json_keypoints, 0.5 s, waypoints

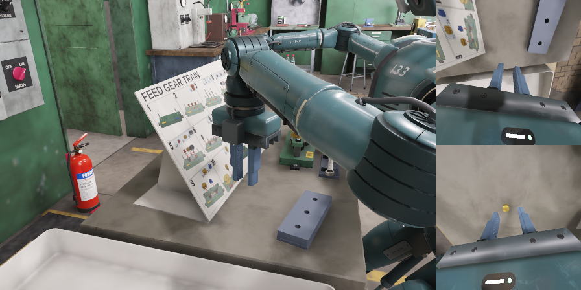R 477 -371 934, 0 0 -100, -9 100 0, 40. L 380 289 987, -1 0 -100, -93 37 1, 22. Base. Camera 260 812 1274, 29 -88 -39, -95 -30 -2
{"right": {"points": [477.8, -370.7, 1053.5, 480.3, -401.0, 933.6, 474.7, -341.1, 933.5]}, "left": {"points": [381.1, 289.2, 1107.1, 361.0, 296.8, 987.2, 399.8, 281.5, 987.0]}, "base": [0.0, 0.0, 0.000]}

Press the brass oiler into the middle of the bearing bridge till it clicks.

{"right": {"points": [484.4, -378.5, 1031.7, 484.6, -408.6, 911.7, 484.4, -348.5, 911.6]}, "left": {"points": [381.0, 289.3, 1107.1, 360.9, 296.9, 987.3, 399.7, 281.5, 987.0]}, "base": [0.0, -0.1, 0.000]}
